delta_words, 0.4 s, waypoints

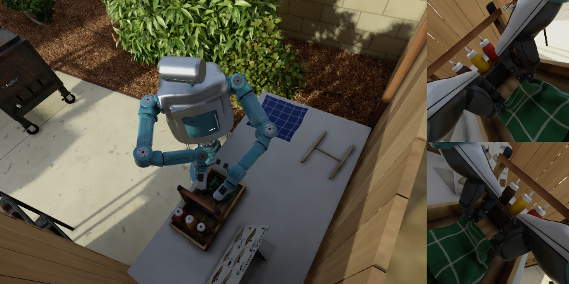R -218 1262 581, 12 99 -4, -30 0 -96, 0, tips 14 37 125, 25 49 125, 9 53 124. L -148 1262 531, -8 99 8, 75 1 66, 0, tips 13 -40 123, 22 -50 125, 4 -52 123. Base. Camera 1330, -12 81 58, 99 15 0

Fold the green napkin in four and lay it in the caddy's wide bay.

R right 26 up 48 away 41 tipaway 0t506534483i494484492m496487493 L right 30 up 47 away 40 tipaway 0t506472486i497523488m500505497
